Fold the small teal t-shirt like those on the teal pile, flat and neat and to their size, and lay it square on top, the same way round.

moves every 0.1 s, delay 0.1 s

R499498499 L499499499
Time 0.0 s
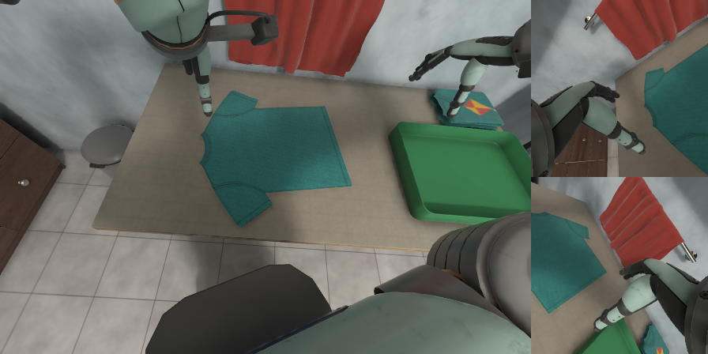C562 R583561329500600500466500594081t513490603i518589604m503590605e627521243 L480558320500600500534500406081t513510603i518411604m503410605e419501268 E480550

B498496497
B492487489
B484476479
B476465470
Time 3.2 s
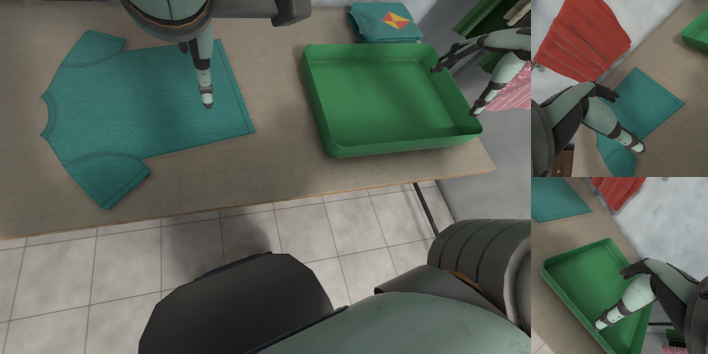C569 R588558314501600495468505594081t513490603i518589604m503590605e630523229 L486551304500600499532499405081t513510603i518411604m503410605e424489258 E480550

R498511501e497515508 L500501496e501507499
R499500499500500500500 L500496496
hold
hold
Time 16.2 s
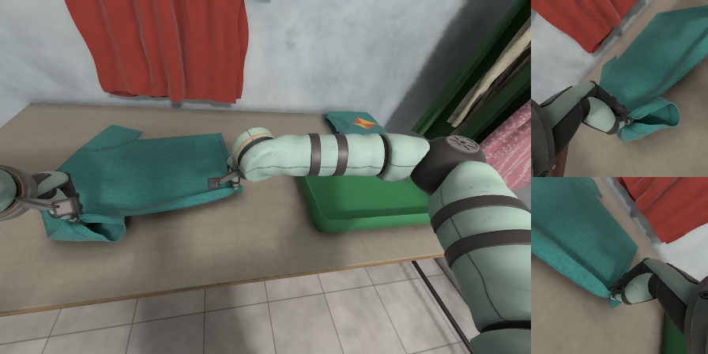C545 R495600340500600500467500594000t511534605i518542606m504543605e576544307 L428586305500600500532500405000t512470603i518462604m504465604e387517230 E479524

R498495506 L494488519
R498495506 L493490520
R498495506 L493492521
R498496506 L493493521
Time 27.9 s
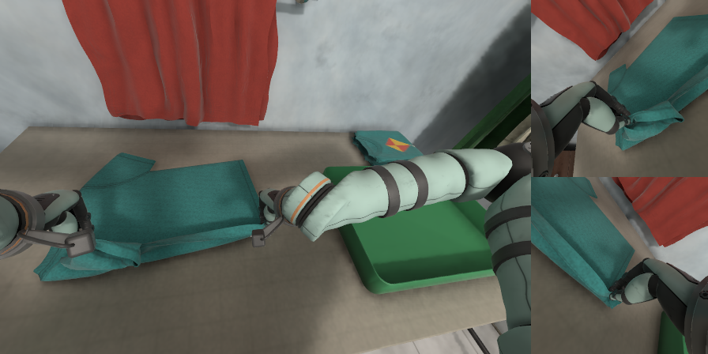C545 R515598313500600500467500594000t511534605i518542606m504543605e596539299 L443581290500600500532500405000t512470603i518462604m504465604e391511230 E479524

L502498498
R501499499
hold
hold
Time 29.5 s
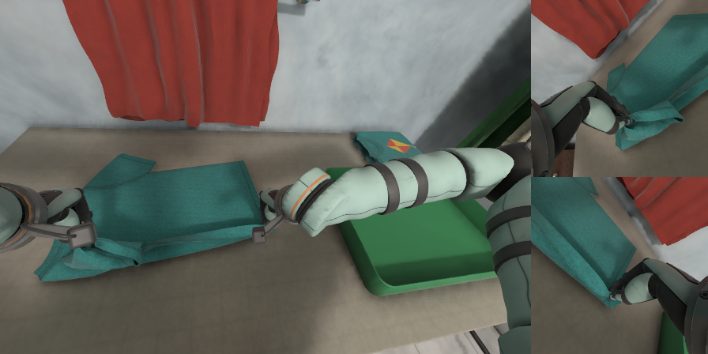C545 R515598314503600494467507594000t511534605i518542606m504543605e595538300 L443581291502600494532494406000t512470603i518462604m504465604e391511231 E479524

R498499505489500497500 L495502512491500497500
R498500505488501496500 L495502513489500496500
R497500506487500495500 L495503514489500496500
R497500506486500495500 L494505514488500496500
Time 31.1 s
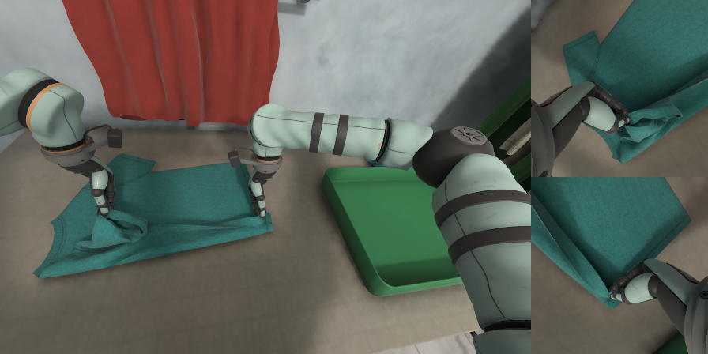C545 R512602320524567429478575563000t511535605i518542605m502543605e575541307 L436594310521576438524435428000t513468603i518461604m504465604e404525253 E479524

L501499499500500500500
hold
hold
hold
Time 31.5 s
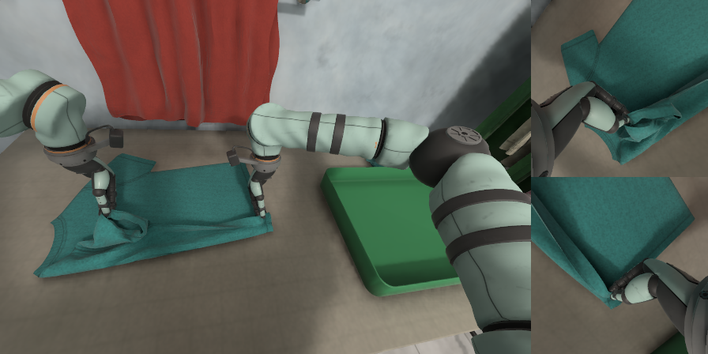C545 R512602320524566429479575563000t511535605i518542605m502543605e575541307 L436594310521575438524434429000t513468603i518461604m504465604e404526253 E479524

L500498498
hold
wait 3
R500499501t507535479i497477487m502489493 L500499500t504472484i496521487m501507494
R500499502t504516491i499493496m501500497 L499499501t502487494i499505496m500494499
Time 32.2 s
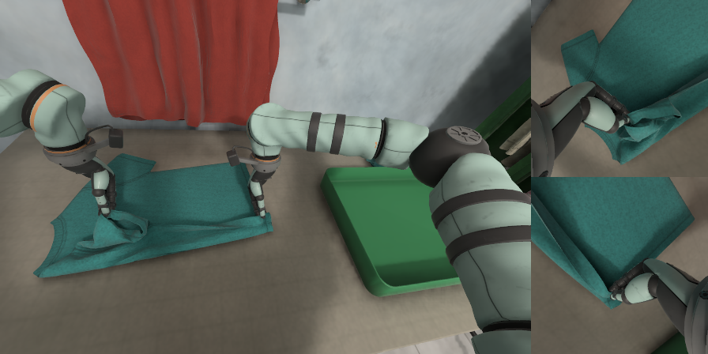C545 R512602321524566429479575563000t510535605i518542605m502543605e574541307 L436594310521576438524434428000t513468603i518461604m504465604e404526254 E479524

R499498502t503493499i499510500m501512500 L499500501t500507501i500484502m500482502
R499498502t502484500i499517501m502514500 L500500501t500514502i501478501m500473503
R499499502t503481500i499518499m502515500 L500500500t499518503i499479500m500477501
R499499502t501485501m501508500 L499499501t500513502i499487500m500488500
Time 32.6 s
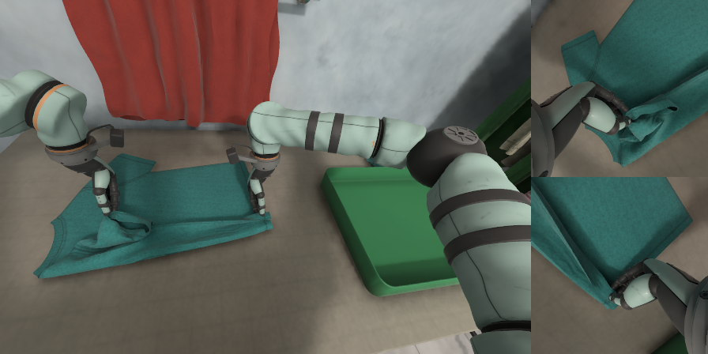C545 R512602322524566429479575563020t512524604i518556606m504556605e573541307 L436595311521575438524434429023t513477604i519443605m504442606e405526254 E479524

R499498504t500494500i500504499 L499499502t500505500i499496500m500497499
R498498505t500500501 L498499504m500501500
R497498507m499499500 L497497506
R497497509i500499500 L497496508500500500500i500501500
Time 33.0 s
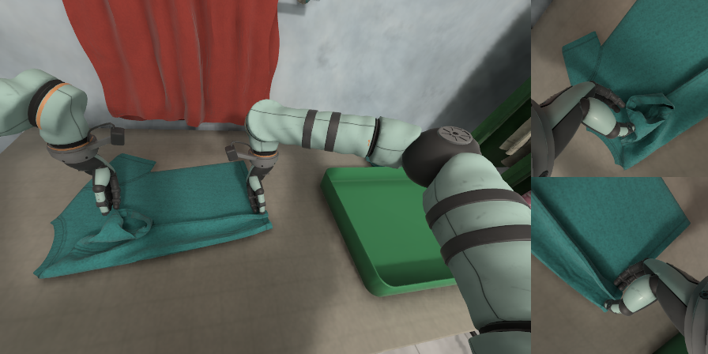C545 R511602324524566429479575562029t513518604i517560605m504560605e572541308 L435595313521575438524434429031t513482604i518439605m504439605e406527255 E479524

R496496511t500501500 L497495510
R496494512 L496493511
R495491513 L496492510
R495490513 L498494505
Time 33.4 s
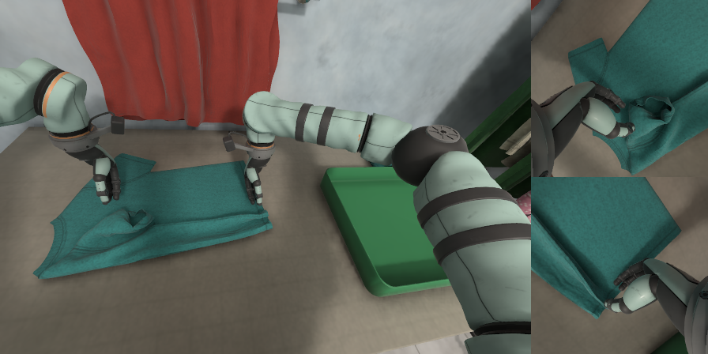C545 R509600330524566429479575562027t513520605i517560605m503559605e568542308 L433593318521575438524434429030t513482604i518439605m504439605e409528257 E479524

R497493507
hold
hold
hold
hold
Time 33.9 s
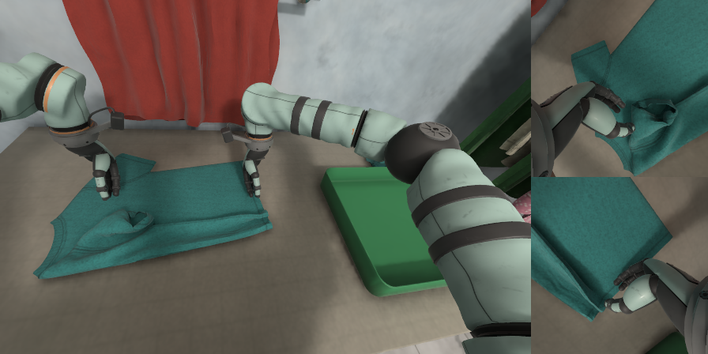C545 R508598333524566429479575563027t513520605i517560605m503559605e565541309 L433592319521575438524434429030t513482604i518439605m504439605e410528258 E479524

R502495492504500502500 L504499491503500501500
R504492485509500503500 L508498483506500503500
R505491482510500503500 L510496480508500503500e483494486
R504492483510500504500 L510497481508500502500e484498487
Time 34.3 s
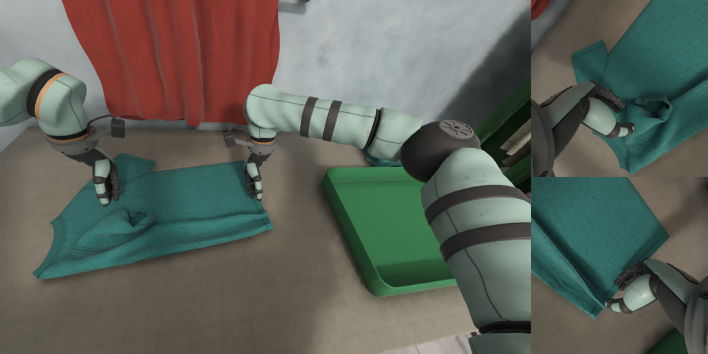C545 R509596328522574436476567570027t513520605i517560605m503559605e573538307 L436592314519581444526441424030t513482604i518439605m504439605e404525253 E479524

R504494485509500504500 L509498483507500502500
R504496486508500503500 L508498484506500502500
R503497486508500502500 L508498484506500502500
R503496486508500503500 L508498485506499502500
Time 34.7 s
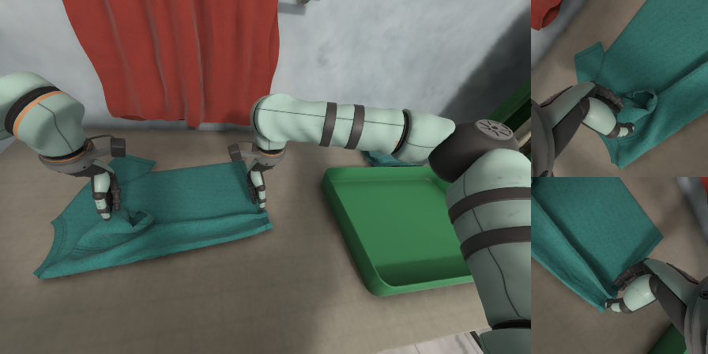C545 R510595322518583447473556579027t513520605i517560605m503559605e580536305 L439592307516587453528450418030t513482604i518439605m504439605e399522248 E479524

R503496487508500503500 L508498486505499502500
R503497488507500502500 L507498486505500502500
R502498488506500502500 L506498487505500502500
R501499488506500503500 L507499487505500501500
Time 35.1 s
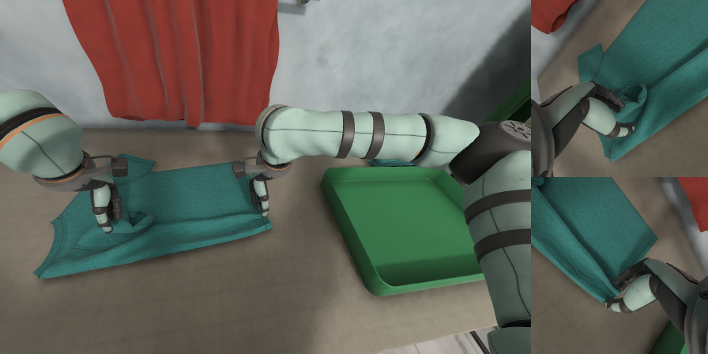C545 R511595318515589456471546584027t513520605i517560605m503559605e584535304 L442592303514590460530457415030t513482604i518439605m504439605e397521245 E479524

R502500489507500502500 L507501487505500501500
R501501489507500502500 L507503488505500502500
R501503489506500502500 L506506488505500502500
R501505490505500502500 L506507489504500501500
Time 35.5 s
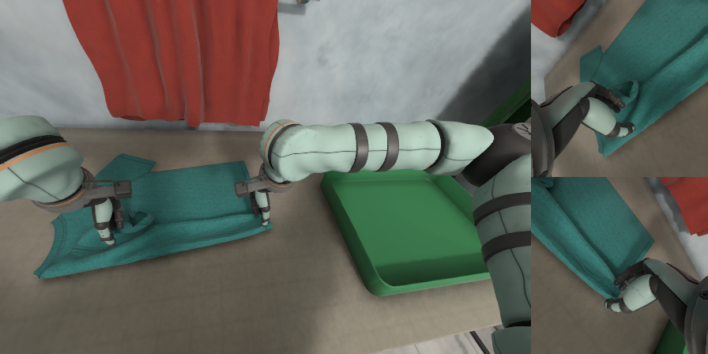C545 R511596314512593466470536588027t513520605i517560605m503559605e588535303 L445594298511594467531465411030t513482604i518439605m504439605e395520243 E479524

R501505491504500502500 L505508491504500501500
R501505493504500502500 L504509493503500501500
R500505496 L502509495
R500506498 L500508498
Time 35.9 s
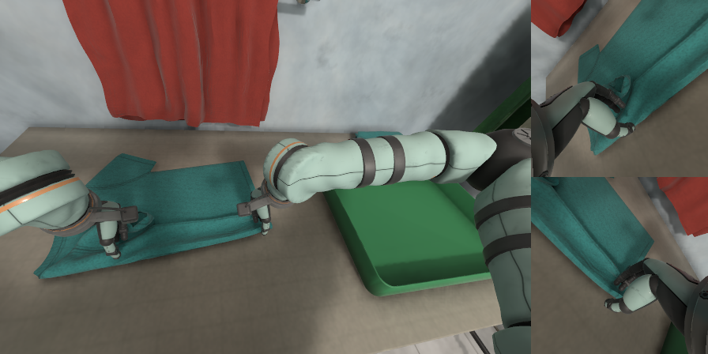C545 R512599311509596472469529590027t513520605i517560605m503559605e589536302 L447599295510595472531470410030t513482604i518439605m504439605e394521243 E479524

R500507499 L500508499
R500506500 L500508500
R499504501 L500506501
R499503502 L499504502
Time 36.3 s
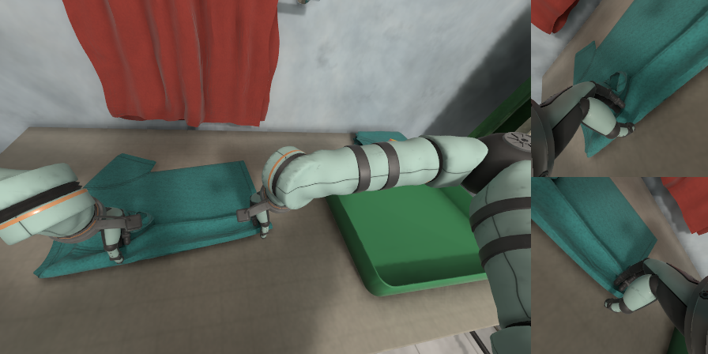C545 R511602311509595472469530590027t513520605i517560605m503559605e589538303 L447602295510595472531470410030t513482604i518439605m504439605e395524244 E479524

R499501502 L499502502
R499499502 L499500503
R499498502 L498498504
R499499503 L498498505501500500500
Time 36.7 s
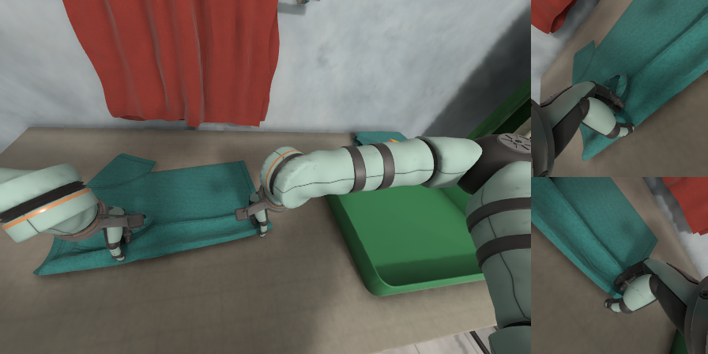C545 R511603313509595472469530590027t513520605i517560605m503559605e588539303 L446603297510595472531470410030t513482604i517440605m504439605e395524245 E479524

R499499503 L498499506
R499499503 L497499507
R498498504 L496498508
R498498504 L497498509
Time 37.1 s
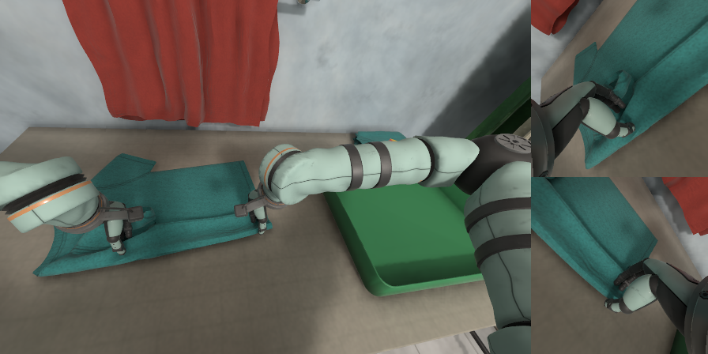C545 R510603315509595472469530590027t513520605i517560605m503559605e588539303 L445603300510596472531470410030t513482604i518440605m504439605e395525245 E479524

R498499504 L497499510
R498499505 L496499510
R498498506 L495498510
R498498505 L495498511
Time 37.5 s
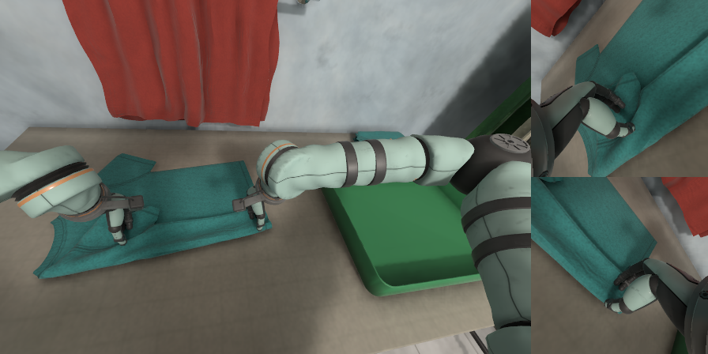C545 R510603317509595472469530590027t513520605i517560605m503559605e587540303 L443603305510596472531470410030t513482604i518440605m504439605e396526246 E479524

R498499505 L496499511
R498499506 L496499511
R498498506 L495498511
R498498506 L495498512
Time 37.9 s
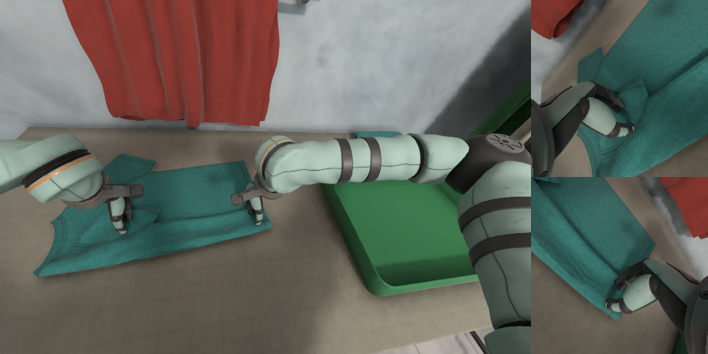C545 R509603320509595472469530590027t513520605i517560605m503559605e586540304 L441603311510596472531470410030t513482604i518440605m504439605e398527248 E479524

R498498505 L495499512
R498499506 L495499511
R497499506 L495498511
R497498506 L495498511
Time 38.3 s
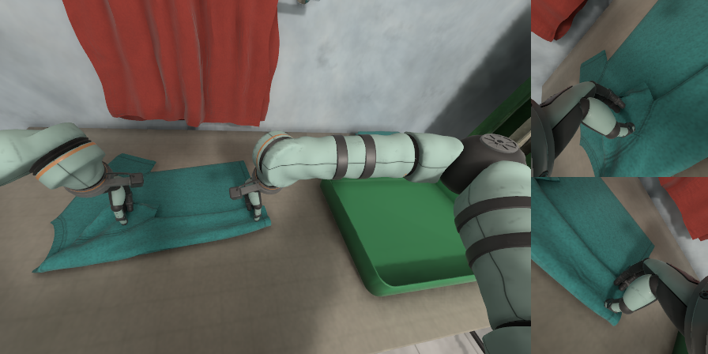C545 R508604323509595472469530590027t513520605i517560605m503559605e584541304 L439603316510595472531470410030t513482604i518440605m504439605e399528250 E479524

R498498506 L495498510
R498498506 L496499510
R497498506 L496499509
R497498505 L496498509
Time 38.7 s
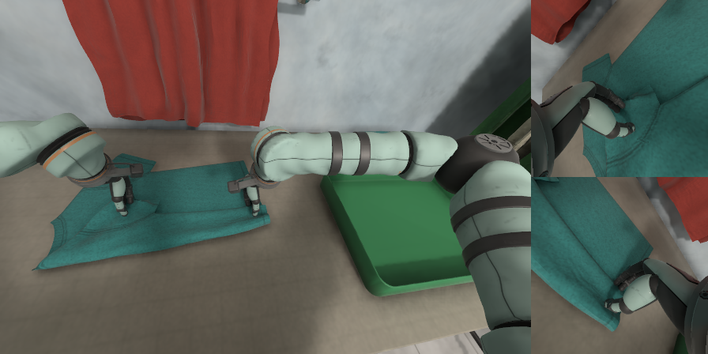C545 R506603326509595471469530590027t513520605i517560605m503559605e583541305 L437603321510596472531470410030t513482604i518440605m504439605e401529252 E479524

R498497506 L496497508
R498496506 L496496507
R498494506 L496495506
R498493505 L496494506
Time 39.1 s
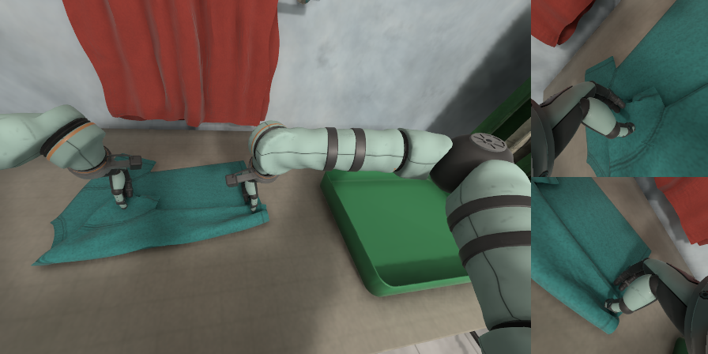C545 R505602329509595472469530590027t513520605i517560605m503559605e582541305 L435602325510596472531470410030t513482604i518440605m504439605e402530253 E479524

R499495503 L498495503
hold
hold
hold
hold
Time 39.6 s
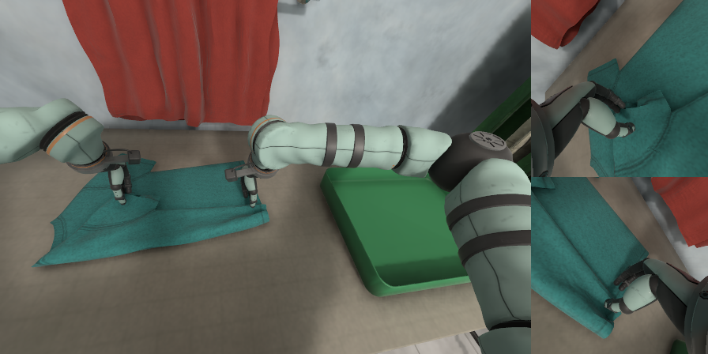C545 R505601330509595472469530590027t513520605i517560605m503559605e581541305 L434601326510596472531471410030t513482604i518440605m504439605e403530253 E479524

hold
R500497497 L500496498
R500496496 L500494496
R500495496501501499500 L499493494500501501500
R500495496 L499494492
R500496496 L499495491
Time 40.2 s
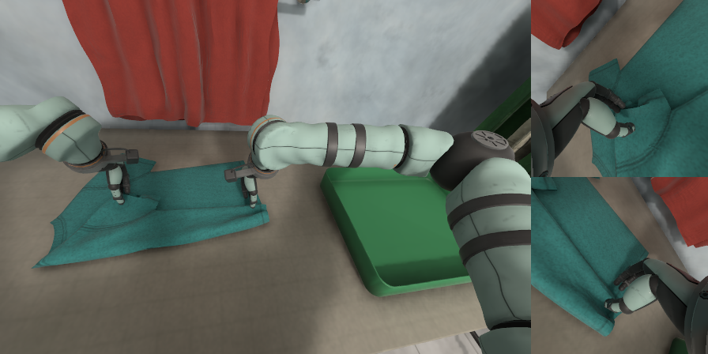C545 R505601329510596472469529591027t513520605i517560605m503559605e581540305 L434600325509596472531471410030t513482604i518440605m504439605e402529253 E479524

R500498495 L499496491
R500498494 L499497488
R499498494 L498499484
R499499493 L497499481
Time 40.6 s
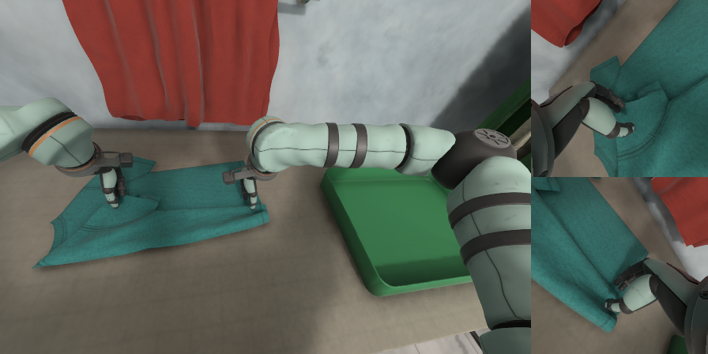C545 R505600327510596472470529591027t513520605i517560605m503559605e581539305 L433599320509596472531471409030t513482604i518440605m504439605e398527249 E479524

R499500492 L497499479
R500500493 L497500479
R500500494 L497500481
R500500494 L498500486
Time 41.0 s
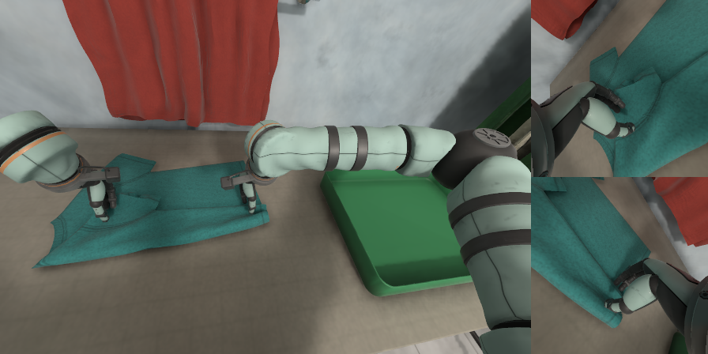C545 R505601325510596472470529591027t513520605i517560605m503559605e582539305 L432599312509596473531471409030t513482604i518440605m504439605e394525243 E479524

R500500495 L499501490
R500501497 L500503493
R501503498 L501504496
R501503498 L500505497
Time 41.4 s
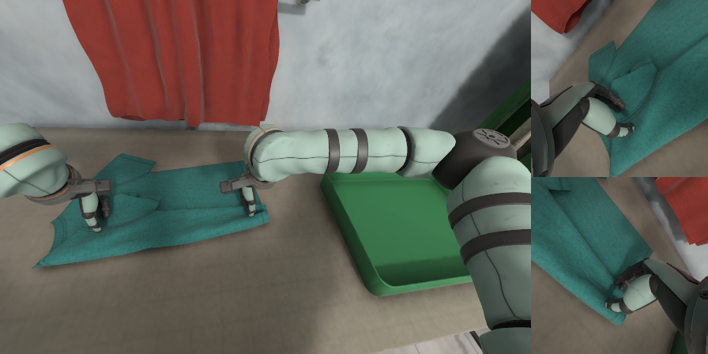C545 R505602323510596472470529591027t513520605i517560605m503559605e582540306 L432601308509596472531471409030t513482604i518440605m504439605e392526242 E479524

R501503498 L500505497
R500502498 L500503497
R501501497 L501502497
R501500497 L501500496
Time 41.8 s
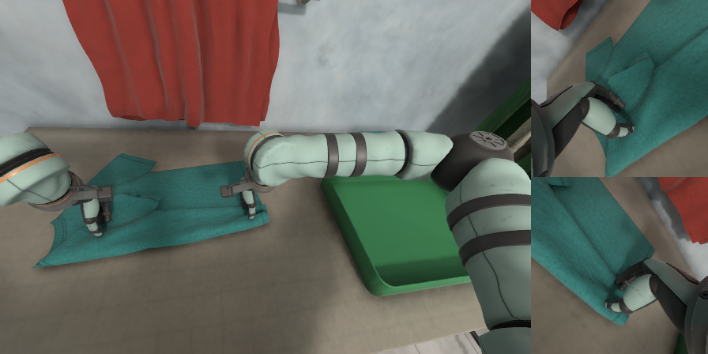C545 R505603323510596472470529591027t513520605i517560605m503559605e582541305 L431603307509596472531471409030t513482604i518440605m504439605e392527242 E479524

R501499497 L501499495
R501498496 L501498495
R502498495 L502498495
R502499495 L502499494
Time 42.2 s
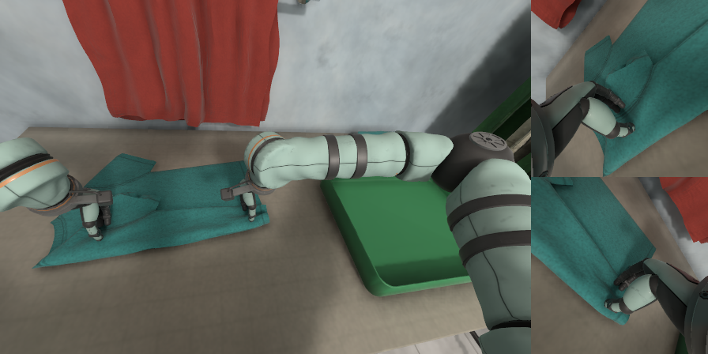C545 R505604322510596472470529591027t513520605i517560605m503559605e582541305 L432604305509596472531471409030t513482604i518440605m504439605e391526241 E479524

R502499495 L502499493
R502498495 L502498493
R502498495 L503498493
R502499494 L503498492
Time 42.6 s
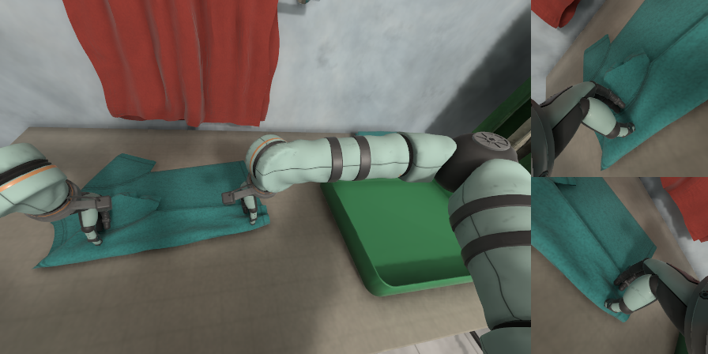C545 R506604320510596472470529591027t513520605i517560605m503559605e583540305 L433604303509596472531471409030t513482604i518440605m504439605e391526240 E479524

R502499493 L503499492
R502498493 L503499491e501497500
R502498494 L503498492
L502498494
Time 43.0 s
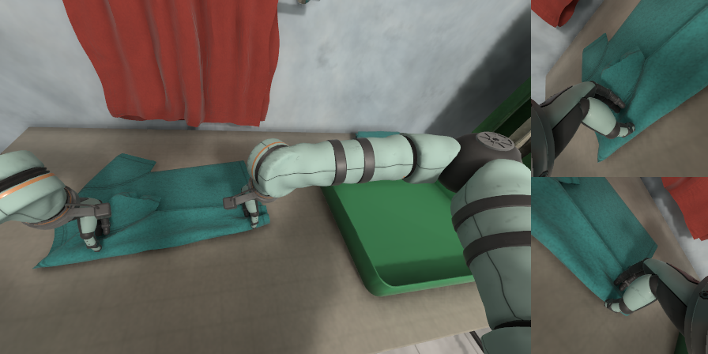C545 R507604317510596472470529591027t513520605i517560605m503559605e584540305 L434604300509596472531471409030t513482604i518440605m504439605e390525239 E479524

R501499498
hold
hold
R500498499
hold
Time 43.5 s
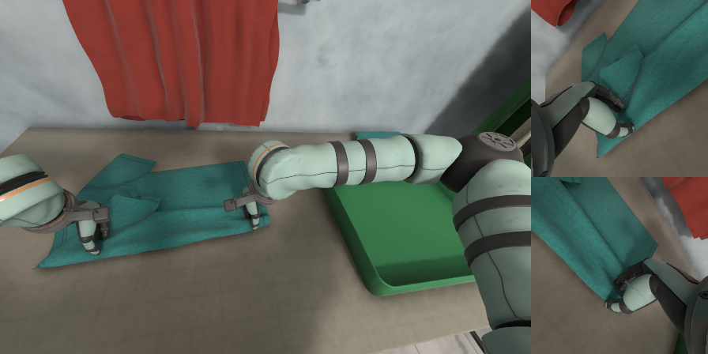C545 R507604317510596472470529591027t513520605i517560605m503559605e584540305 L434604299509596472531471409030t513482604i518440605m504439605e390525239 E479524

hold
R500498499
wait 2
R500500499 L501500499
R500501499 L501502499
R500501498 L501501497
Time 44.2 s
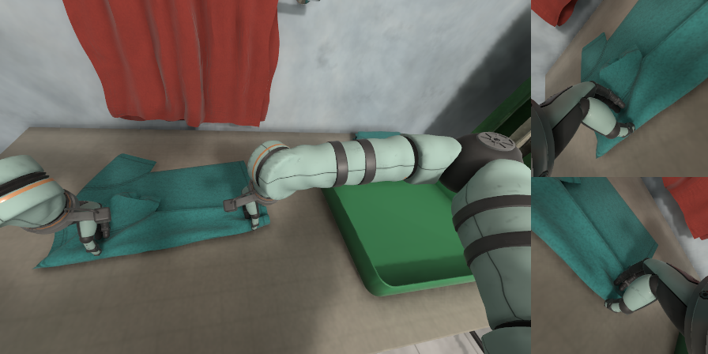C545 R507604317510596472470529591027t513520605i517560605m503559605e584540305 L434604299509596472531471409030t513482604i518440605m504439605e390525239 E479524

R501500497 L501499494
R501499496 L502499493
R501498496 L502499493
R502498496i500499501 L502499493
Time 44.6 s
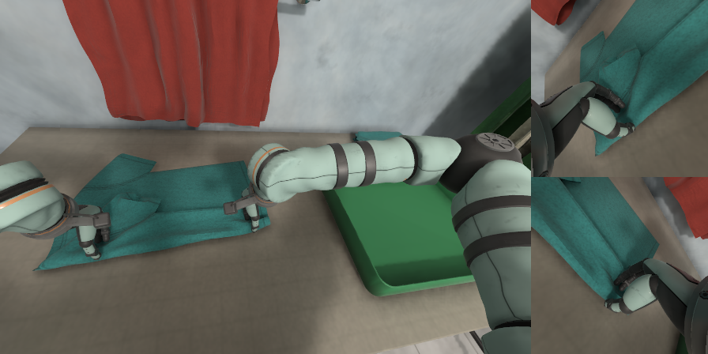C545 R507605316510596472470529591027t513520605i517560605m503559605e584540305 L435605297509596472531471409030t513482604i518439605m504439605e390525238 E479524

R502498496 L503499493
R501499496 L503499493
R501499496 L502499493
Ri501500500
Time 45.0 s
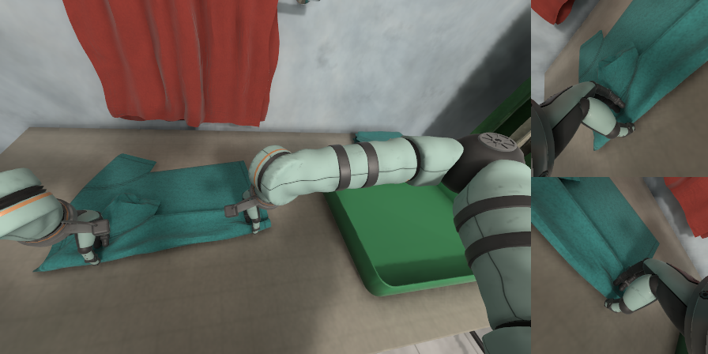C545 R508605315510596472470529591027t513520605i517559606m503559605e584540305 L436605294509596472531471409030t513482604i518439605m504439605e389525237 E479524

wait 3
Ri500500499
Li501501500
R501498498 L501499496
R501498497 L502499494
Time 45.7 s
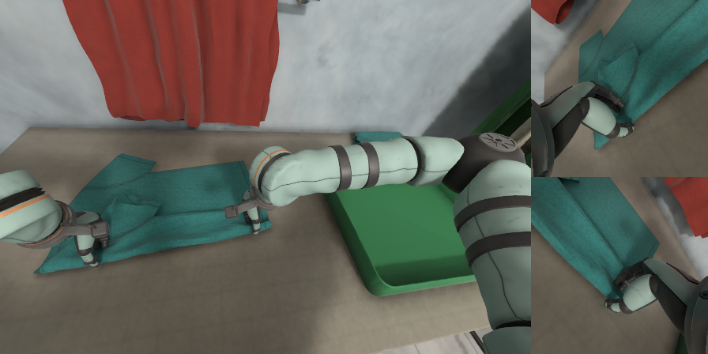C545 R508605314510596472470529591027t513520605i518559605m503559605e585540304 L436605293509596472531471409030t513482604i518440605m504439605e389524237 E479524

R501498497 L503498493
R501499497 L503498493
R501499497 L502499494
R501499497 L502499494i499500500
